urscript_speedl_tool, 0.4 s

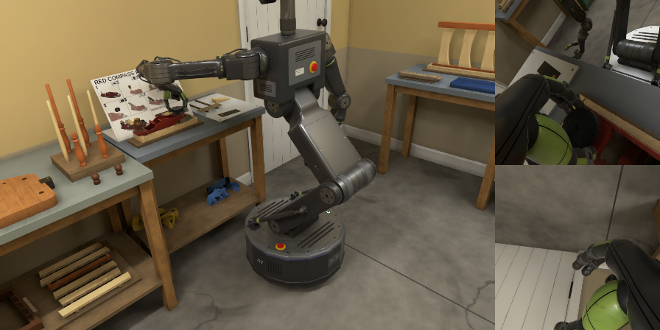R 302 1009 1933, -11 -4 99, -20 98 2, 70, tips 15 5 124, 24 89 125, 6 90 126, -10 40 66, -22 39 60. L -375 580 1671, 1 100 0, -97 1 -23, 47, tips 15 -17 125, 24 -79 125, 6 -80 125, -10 -43 56, -22 -42 51. Base. Camera 1443, -3 48 88, 100 7 0

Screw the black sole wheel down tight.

speedl(in_tool([-0.001, 0.000, 0.001, 0.00, 0.00, 0.00]), a=5) # right
rq_move(70) # right
set_thumb([0.000, 0.000, 0.000]) # right
set_index([0.000, 0.000, 0.000]) # right
set_middle([0.000, 0.000, 0.000]) # right
set_ring([0.000, 0.000, 0.000]) # right
set_little([0.000, 0.000, 0.000]) # right
speedl(in_tool([-0.004, 0.000, -0.002, 0.00, 0.01, 0.71]), a=5) # left
rq_move(169) # left
set_thumb([0.000, 0.000, 0.000]) # left
set_index([0.000, 0.000, 0.000]) # left
set_middle([0.000, 0.000, 0.000]) # left
set_ring([0.000, 0.000, 0.000]) # left
set_little([0.000, 0.000, 0.000]) # left
set_base([0.000, 0.000, 0.000])
